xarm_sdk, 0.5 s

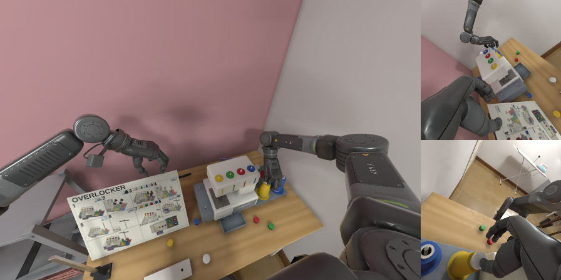R 349 -447 174, 0 -1 -100, -97 26 0, 40, tips 15 19 124, 24 75 126, 6 75 125, -10 40 66, -21 39 59. L 432 56 379, -1 2 -100, 1 100 2, 39, tips 15 -20 125, 23 -75 126, 6 -74 125, -10 -40 66, -22 -39 60. Base. Camera 73 -30 781, 72 -26 -64, -33 -94 0
right.set_servo_cartesian([349.2, -447.1, 174.4, -180.0, -0.5, -105.0])
right.set_gripper_position(357)
right.move_thumb(15.1, 19.3, 124.4)
right.move_index(24.2, 74.5, 125.5)
right.move_middle(5.8, 74.7, 125.1)
right.move_ring(-10.1, 40.2, 66.0)
right.move_little(-21.4, 39.3, 59.4)
left.set_servo_cartesian([432.1, 55.7, 379.0, 178.8, -0.3, 179.5])
left.set_gripper_position(350)
left.move_thumb(15.2, -19.9, 124.9)
left.move_index(23.5, -74.6, 125.8)
left.move_middle(6.4, -74.2, 125.5)
left.move_ring(-9.9, -40.4, 66.2)
left.move_little(-21.6, -38.7, 59.5)
base.move(0.0, 0.0, 0.0)

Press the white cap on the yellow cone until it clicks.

right.set_servo_cartesian([343.2, -444.8, 161.8, -180.1, -0.5, -105.1])
right.move_thumb(15.4, 18.7, 124.4)
right.move_index(24.2, 74.2, 125.5)
right.move_middle(5.8, 74.2, 125.0)
right.move_ring(-10.1, 40.4, 65.3)
right.move_little(-20.8, 39.1, 59.1)
left.set_servo_cartesian([432.2, 56.3, 379.0, 178.8, -0.3, 179.5])
left.set_gripper_position(349)
left.move_thumb(14.6, -20.3, 124.9)
left.move_index(23.3, -75.2, 125.8)
left.move_middle(6.4, -74.4, 125.5)
left.move_ring(-9.9, -40.5, 66.3)
left.move_little(-21.4, -38.7, 59.5)
base.move(0.0, -0.1, 0.0)
